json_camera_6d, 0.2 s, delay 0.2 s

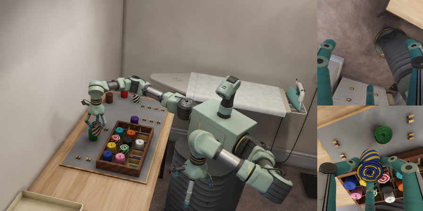R -353 110 1688, -11 83 54, 85 -21 49, 48, tips 0 -32 146, 28 16 147, -28 16 146. L 126 325 1161, -10 84 54, -67 -45 58, 142, tips 0 82 147, 71 -41 147, -71 -41 147. Base. Camera 2014, 10 -83 -54
{"right": {"position": [-0.353, 0.110, 1.688], "rotation": [-0.522, -0.511, 0.683, 0.846, -0.208, 0.491], "gripper": 0.048, "thumb": [0.000, -0.032, 0.146], "index": [0.028, 0.016, 0.147], "middle": [-0.028, 0.016, 0.146]}, "left": {"position": [0.126, 0.325, 1.161], "rotation": [-0.733, 0.305, -0.608, -0.673, -0.455, 0.583], "gripper": 0.142, "thumb": [0.000, 0.082, 0.147], "index": [0.071, -0.041, 0.147], "middle": [-0.071, -0.041, 0.147]}, "base": [0.000, 0.000, 0.000]}

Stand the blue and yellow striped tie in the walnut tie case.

{"right": {"position": [-0.250, 0.077, 1.741], "rotation": [-0.523, -0.506, 0.686, 0.847, -0.214, 0.487], "gripper": 0.034, "thumb": [0.000, -0.022, 0.144], "index": [0.015, 0.009, 0.142], "middle": [-0.016, 0.009, 0.142]}, "left": {"position": [0.126, 0.325, 1.160], "rotation": [-0.733, 0.305, -0.608, -0.673, -0.455, 0.583], "gripper": 0.142, "thumb": [0.000, 0.082, 0.147], "index": [0.071, -0.041, 0.147], "middle": [-0.071, -0.041, 0.147]}, "base": [0.000, 0.000, 0.000]}
